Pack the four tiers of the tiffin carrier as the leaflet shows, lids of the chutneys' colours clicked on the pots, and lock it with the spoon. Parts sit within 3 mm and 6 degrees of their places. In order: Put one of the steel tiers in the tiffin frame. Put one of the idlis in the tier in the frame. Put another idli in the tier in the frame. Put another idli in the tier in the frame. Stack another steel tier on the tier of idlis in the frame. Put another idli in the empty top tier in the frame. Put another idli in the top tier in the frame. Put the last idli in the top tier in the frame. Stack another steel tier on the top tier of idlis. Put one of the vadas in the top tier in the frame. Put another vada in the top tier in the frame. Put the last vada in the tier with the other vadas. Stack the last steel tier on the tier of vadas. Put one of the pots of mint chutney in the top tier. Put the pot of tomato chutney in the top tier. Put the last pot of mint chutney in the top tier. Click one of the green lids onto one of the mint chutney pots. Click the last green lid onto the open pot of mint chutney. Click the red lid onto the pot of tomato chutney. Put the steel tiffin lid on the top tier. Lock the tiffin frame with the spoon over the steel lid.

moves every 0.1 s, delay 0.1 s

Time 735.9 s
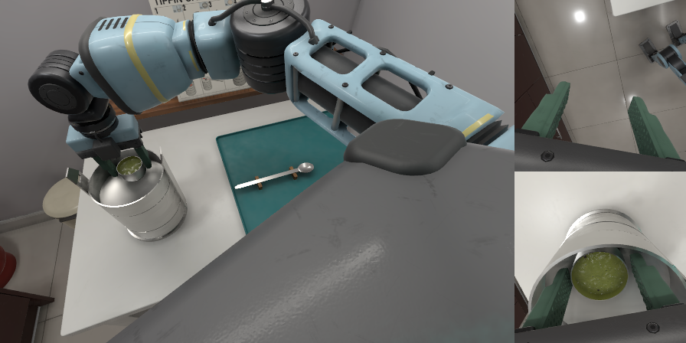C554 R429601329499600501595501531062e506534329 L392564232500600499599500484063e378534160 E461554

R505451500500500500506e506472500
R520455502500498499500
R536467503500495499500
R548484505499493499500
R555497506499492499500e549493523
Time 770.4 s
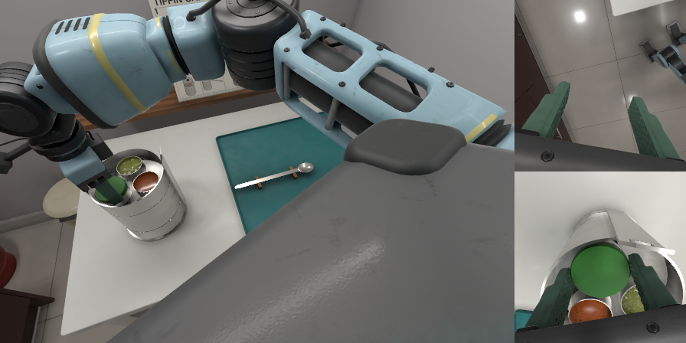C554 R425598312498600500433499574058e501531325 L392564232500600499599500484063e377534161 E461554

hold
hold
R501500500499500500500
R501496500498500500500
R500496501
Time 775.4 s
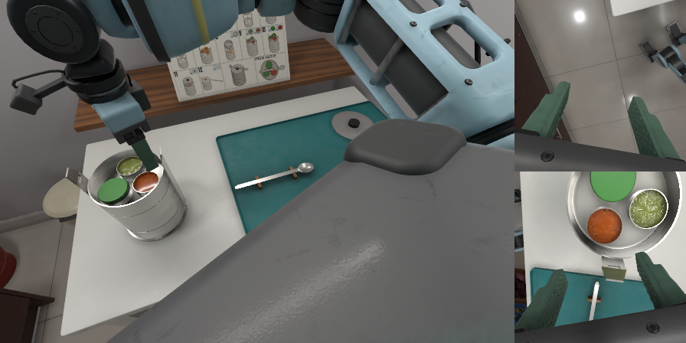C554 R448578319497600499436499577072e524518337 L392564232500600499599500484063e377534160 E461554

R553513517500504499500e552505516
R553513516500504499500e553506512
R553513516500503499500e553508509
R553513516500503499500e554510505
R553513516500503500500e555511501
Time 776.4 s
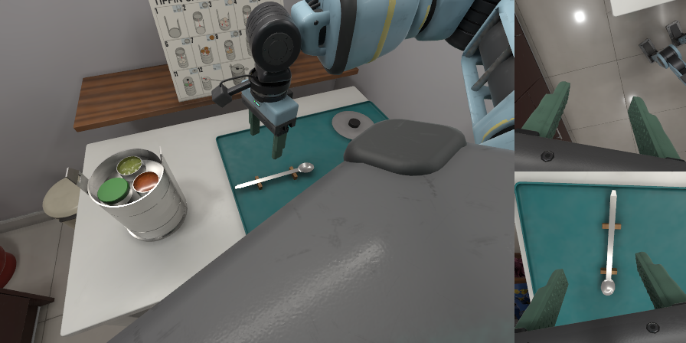C554 R508591337498600500446499584072e583527341 L392564232500600499599500484063e378534160 E461554

R553513516500504499500
R552513516500503500500
R552513516500503500500
R552513516500503499500
R552513517500503499500
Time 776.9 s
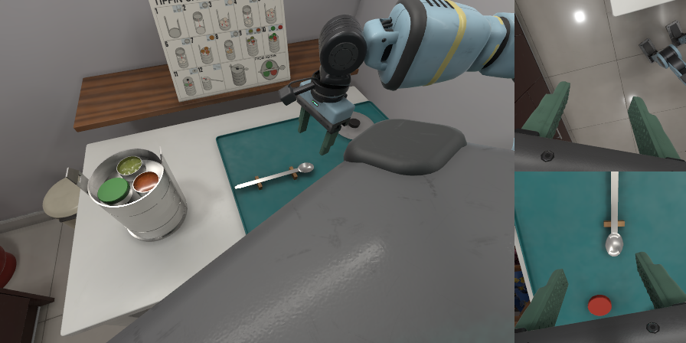C554 R536598346498600500452499588072e610537327 L392564232500600499599500484063e378534160 E461554

R552513517500504499500
R552512516500504500500e526516466
R553512516500503500500
R552513517501503500500
R552513517501503499500
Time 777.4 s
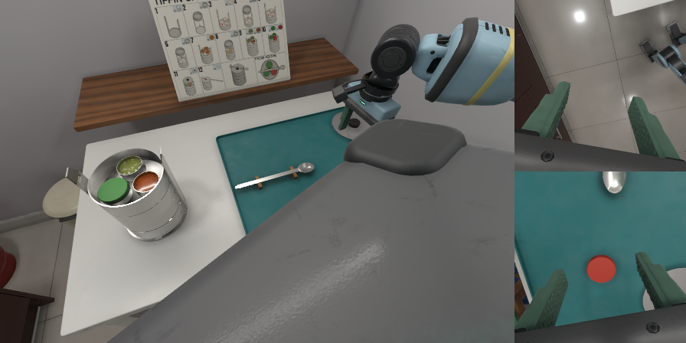C554 R565605354498600500457499590072e626546309 L392564232500600499599500484063e378534160 E461554

R552512517500503499500e512509477
R552513516500504499500e509508481
R552513516501504500500e507506484
R552513516501503500500e505504488
R552513517500503499500e503504492
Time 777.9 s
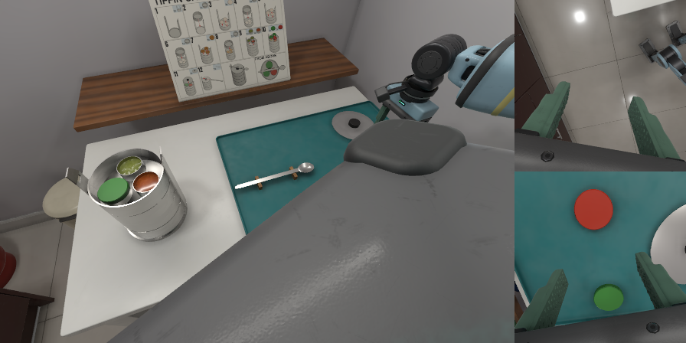C554 R593612363498600500463499593072e632550297 L392564232500600499599500484063e378534160 E461554

R551513517500503499500
R547516515500503500500
R540519513501503500500
R526520509501503499500
R512518504
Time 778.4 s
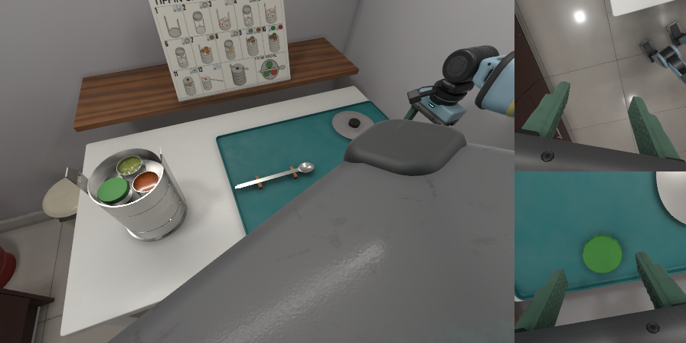C554 R618621370498600500468499595072e632550296 L392564232500600499599500484063e378534160 E461554

R503510502
hold
hold
hold
R500510500e499504500
R500520500
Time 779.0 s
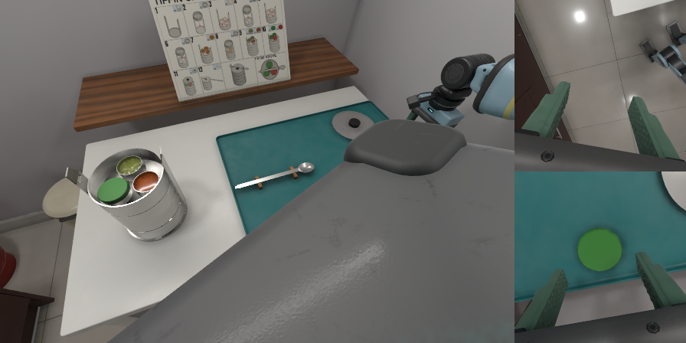C554 R620624371499600501469499595072e632550297 L392564232500600499599500484063e378534160 E461554

R499525500
R499526500
R500521500
R500514500
R501507499
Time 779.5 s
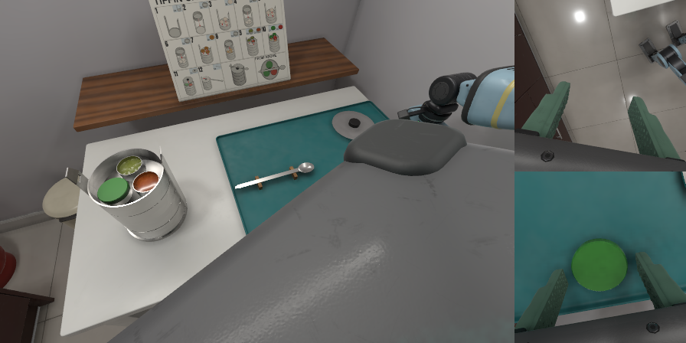C554 R619636371499600500469499595072e630550301 L392564232500600499599500484063e378534160 E461554

hold
hold
R500500500500500500474
hold
hold
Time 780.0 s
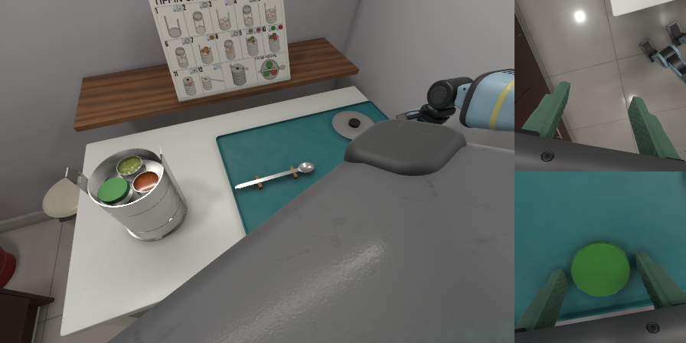C554 R620638371499600501469499595072e629550301 L392564232500600499599500484063e378534160 E461554

hold
hold
hold
R498486500500503500500
R495473499500506500500
R483467495500509500500
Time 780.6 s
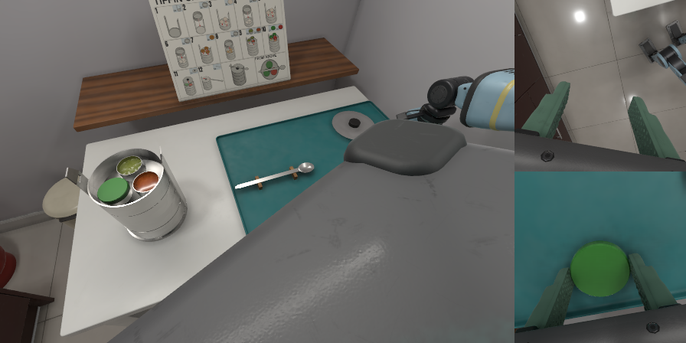C554 R619636371499600501471499596059e630550301 L392564232500600499599500484063e378534160 E461554

R468469492500511500500
R456474490499512500500
R450481488499512500500e499500502
R448484488499511500500e497501506
R449485488500511500500
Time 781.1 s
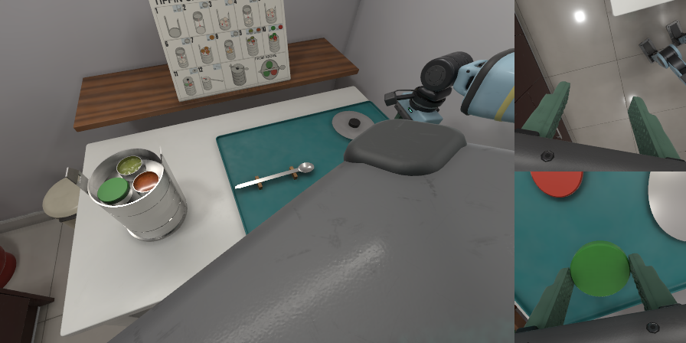C554 R602621367499600501490499599059e632549297 L392564232500600499599500484063e378534161 E461554

R449485488500512501500
R449485488499512501500
R449484488499512500500
R449484488500512500500
R449485488500512500500
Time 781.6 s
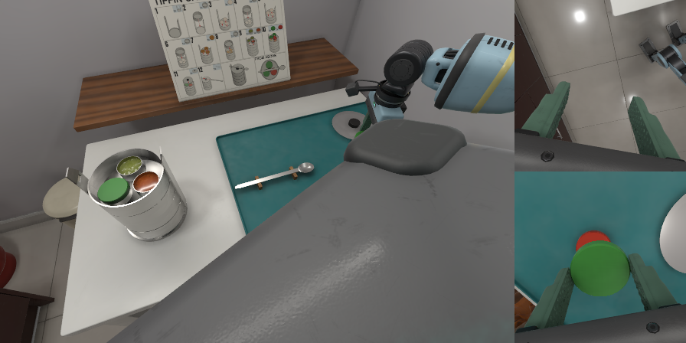C554 R574613361499600501512499599059e627546306 L392564232500600499599500484063e378534161 E461554

R449484488500512501500
R449484488500512501500
R449484489499512500500
R449485489499512500500
R448484488500511500500e465483531
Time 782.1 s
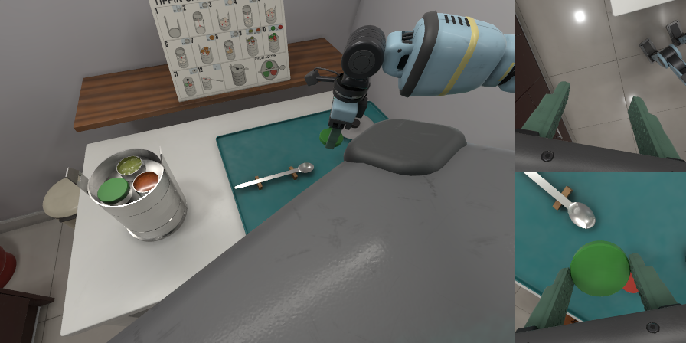C554 R546604355499600501533499594059e616541321 L392564232500600499599500484063e377534161 E461554

R449484488500511500500e462481529
R449484489500512501500e459480526
R449485488500512501500e457483523
R449483488500512500500e454482521
R449484488500512500500e451483518
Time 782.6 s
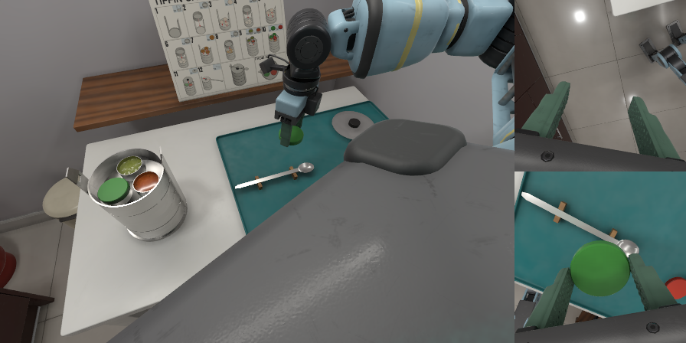C554 R521597349499600501551500586059e594531336 L392564232500600499599500484063e378534161 E461554

R448484489500512501500e451482513
R449485488500512501500
R449485488500512500500
R449484488500511500500
R449484489500511501500
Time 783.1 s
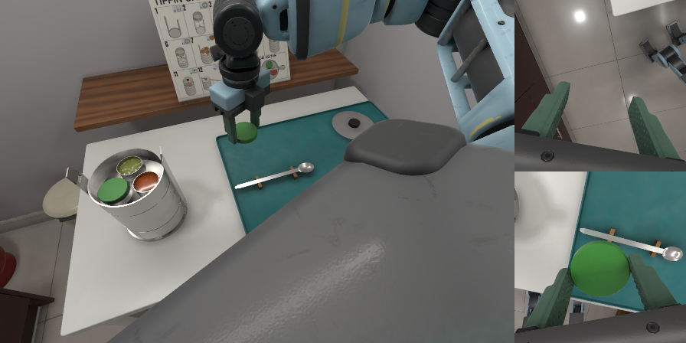C554 R490587342499600501571500571059e567523344 L392564232500600499599500484063e378534161 E461554

R448485488500512501500e451488496
R448487488501512500500e450487492
R448489488501511500500e448491489
R448492488500511501500e450496487
R447495488500512501500
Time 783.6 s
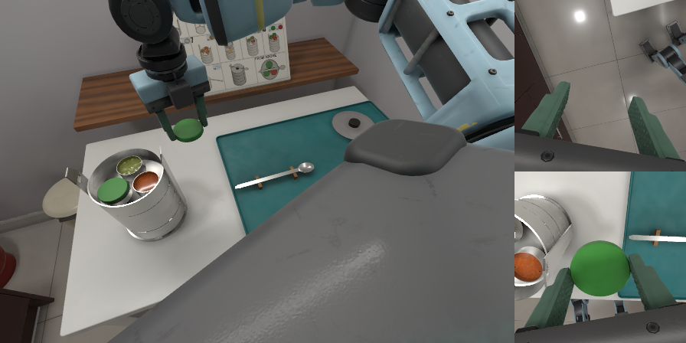C554 R463579336500600501584500554059e539517341 L392564232500600499599500484063e378534161 E461554

R447498488501512501500
R450502488501511501500
R454501490500509501500
R466501493500507500500
R478501496500505500500e479502485
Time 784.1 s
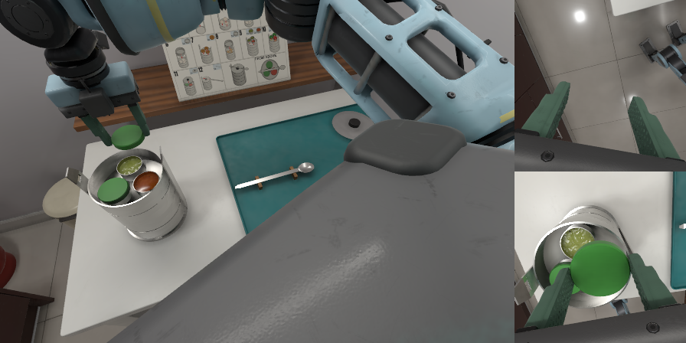C554 R435578330499600501594500535059e513519331 L392564232500600499599500484063e378534161 E461554

R490501498
hold
hold
hold
R500512500
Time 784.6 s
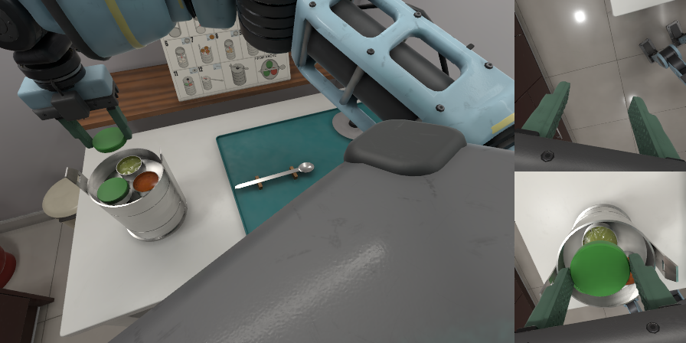C554 R429578328499600501595500531059e507519327 L392564231500600499599500484063e378534160 E461554

R500525500
R500534501
R500535501501500501500
R500529500
R500519500e499506500
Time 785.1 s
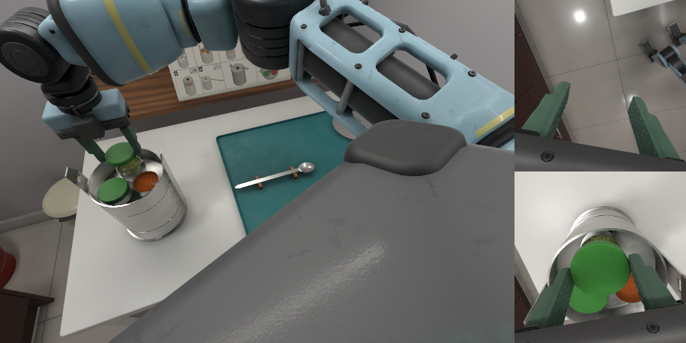C554 R429591328499600501595500531059e506526328 L392564231500600499599500484063e378534160 E461554

R500509500
hold
hold
hold
hold
hold
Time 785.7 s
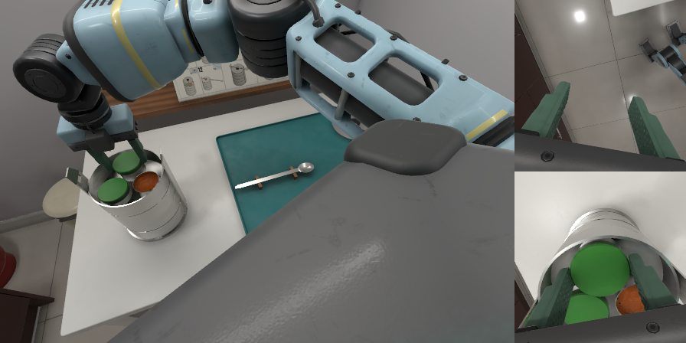C554 R429597329499600501595501531059e506528328 L392564232500600499599500484063e378534160 E461554

R500502500
R500505500
R500506500
R499505500
R500503500
hold
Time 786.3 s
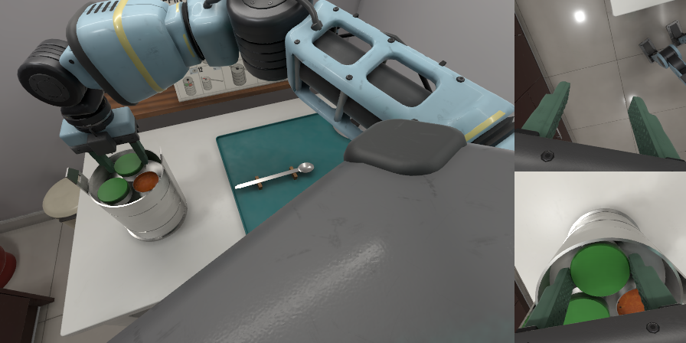C554 R429599329499600501595501531059e505530328 L392564232500600499599500484063e378534160 E461554

hold
R500500500
R500501500
R500505500
R500508500
R500512500
R500515500
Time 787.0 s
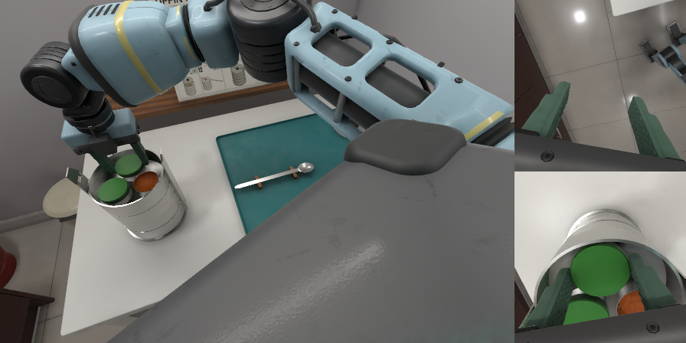C554 R429599329498600501595501531059e505530329 L392564232500600499599500484063e377534161 E461554

R500515500499500499500
R500513500
R500509500
R500504500
R500498500
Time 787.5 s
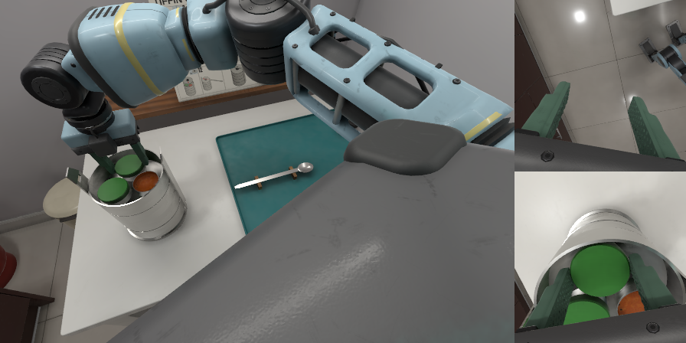C554 R429600329499600501595501531059e505531329 L392564232500600499599500484063e377534161 E461554

R500493500
R500493500
hold
hold
hold
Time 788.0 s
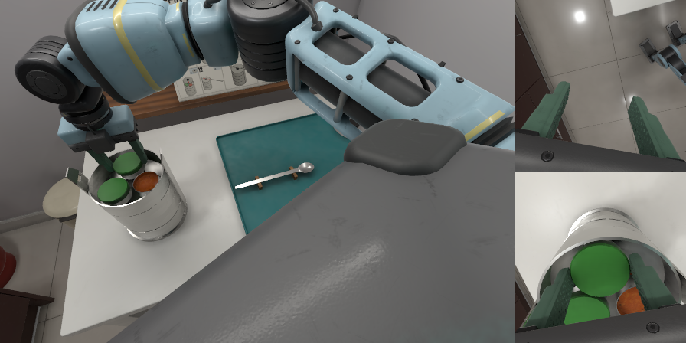C554 R429598329499600501595501531059e505530328 L392564232500600499599500484063e378534161 E461554

R500503500
R500506500
R500506500
R500502500500500500510
R500500500500500500508
hold
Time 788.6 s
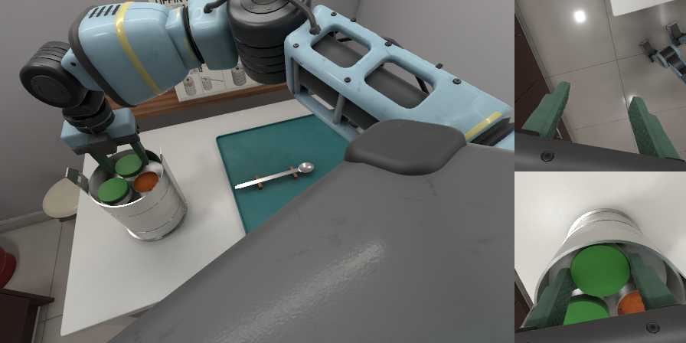C554 R429599329499600501595501531066e505531328 L392564232500600499599500484063e378534160 E461554

hold
hold
hold
R500486500
R501470500e503481499
R504455501e506472499
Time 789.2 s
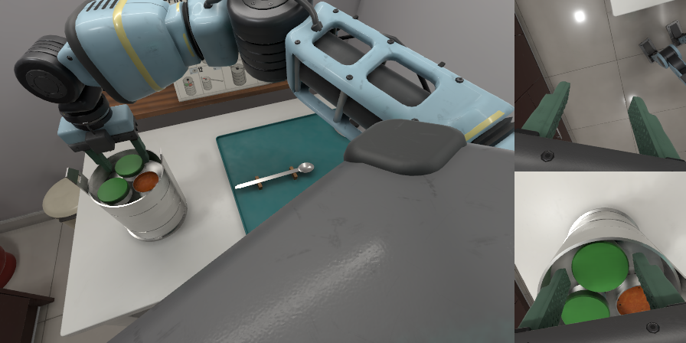C554 R429595329499600501595501531067e506530328 L392564232500600499599500484063e378534160 E461554

R510452502500499500505
R524461505500493500500
R538479508500486499500
R545492510500482499500
R548501510500481499500e547497521
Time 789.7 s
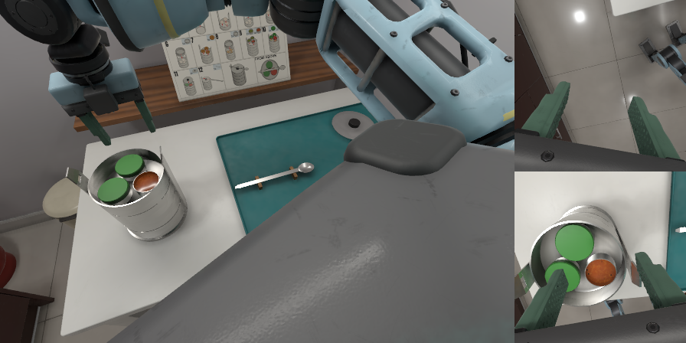C554 R441577331499600501590500544072e516518333 L392564232500600499599500484063e378534160 E461554

R548507510500480500500e547500519
R547510510500480500500e546503516
R547513509499481499500e543506513
R546514509499481499500e545509511
R546515509499481499500e544510508
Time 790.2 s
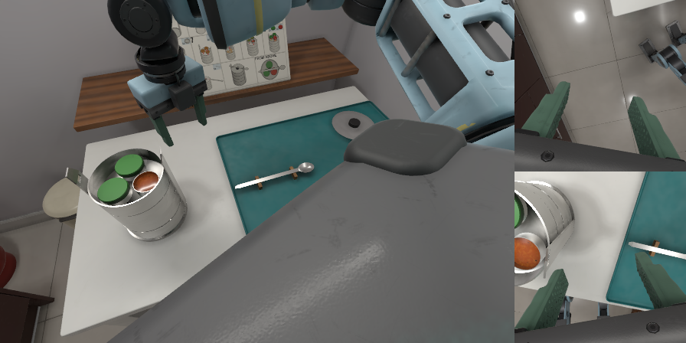C554 R467581336499600501568500573072e541518342 L392564232500600500599500484063e378534160 E461554

R546516509500481499500e545509505
R545515509500481500500
R545514509500480500500
R546515510500480499500
R546515509500481499500
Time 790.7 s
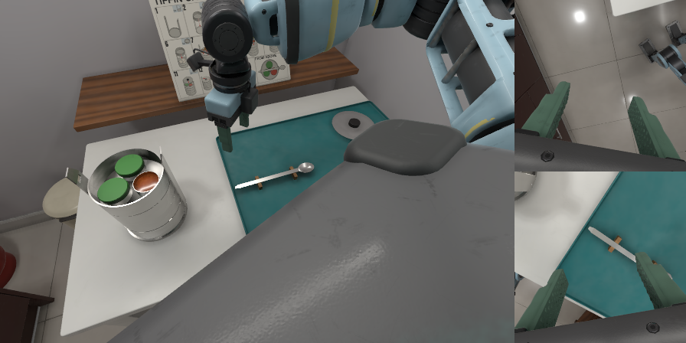C554 R491589341498600501537500593072e566524344 L392564232500600499599500484063e378534160 E461554

R546515509499481499500
R545515509499481500500e544511488
R545515509500481500500
R545515509500480500500
R546515509500480499500
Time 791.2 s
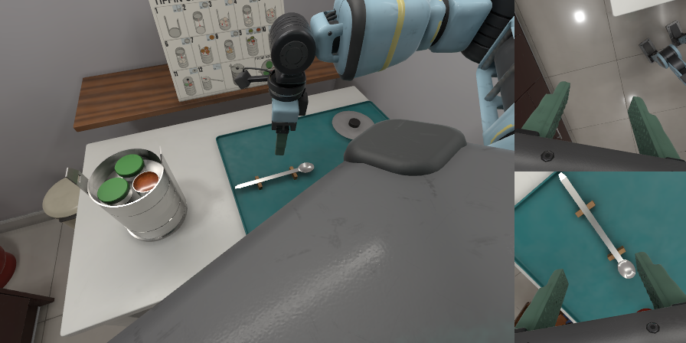C554 R516598346498600501502500600072e591531338 L392564232500600499599500484063e378534160 E461554

R546515510500481500500
R545515509500481500500
R546515509500480500500
R545514509500480499500
R545514510500481499500
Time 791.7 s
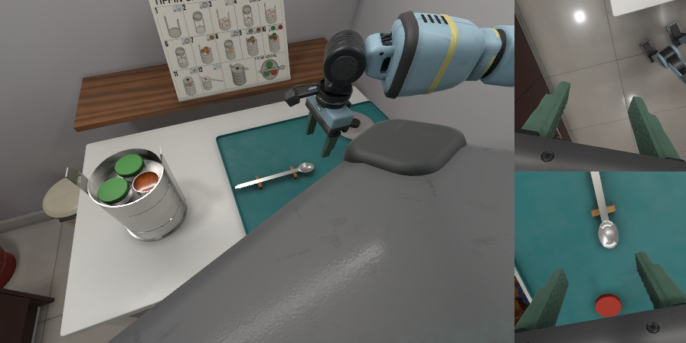C554 R541606350498600500466499594072e612540325 L392564232500600499599500484063e378534160 E461554

R545515509500481500500
R546515509500481500500
R546515509500480500500e520510471
R545515510501480500500e517510474
R541519509500481500500e514507478
